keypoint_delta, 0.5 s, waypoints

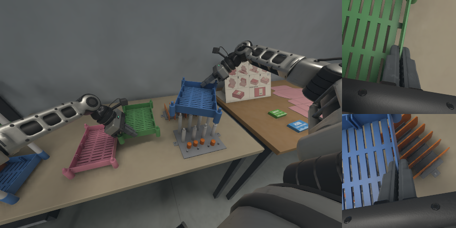R 168 234 563, -65 74 17, 25 0 97, 3. L -165 379 354, 55 82 14, 26 0 -97, 3. Base. Head -30 37. Camera 470, 0 61 80, 100 0 0

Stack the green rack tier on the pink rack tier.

R500499500501500503499500494 L372473406498500507501500498 B500500500
